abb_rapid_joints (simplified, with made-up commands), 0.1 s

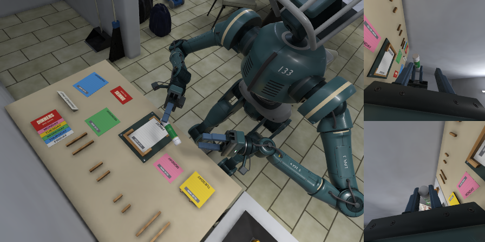R joints 30 42 -41 126 20 -35 -64, 508 -67 187, 78 62 -13, -2 -18 -98, 23. L joints 38 58 -61 137 -20 -33 -12, 445 76 202, 78 -62 0, 0 0 100, 55. Torso joints 340. Base. Camera 749 238 797, -40 -37 -84, -81 57 13
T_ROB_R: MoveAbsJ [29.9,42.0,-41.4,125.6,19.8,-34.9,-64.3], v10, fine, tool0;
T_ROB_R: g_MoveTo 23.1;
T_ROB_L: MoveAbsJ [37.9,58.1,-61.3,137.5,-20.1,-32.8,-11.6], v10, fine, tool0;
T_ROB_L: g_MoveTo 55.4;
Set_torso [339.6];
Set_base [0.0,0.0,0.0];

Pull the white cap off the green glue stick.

T_ROB_R: MoveAbsJ [25.6,36.0,-39.4,125.5,14.7,-32.6,-61.4], v300, fine, tool0;
T_ROB_R: g_MoveTo 0.3;
T_ROB_L: MoveAbsJ [40.2,54.7,-62.8,135.3,-18.4,-33.4,-13.6], v150, fine, tool0;
Set_base [0.0,-0.1,0.0];
